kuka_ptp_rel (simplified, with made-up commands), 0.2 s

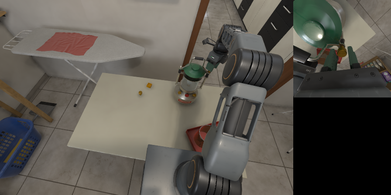R joints 9 42 69 0 69 -57, 615 -92 294, 0 0 -100, 73 -68 0, 32. Torso joints 576. Base. Camera 11 177 812, 56 8 -83, 15 -99 0

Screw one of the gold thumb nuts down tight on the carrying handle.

PTP_REL {A1 -0.01, A2 0.10, A3 -0.03, A4 -0.04, A5 -0.08, A6 -23.93}
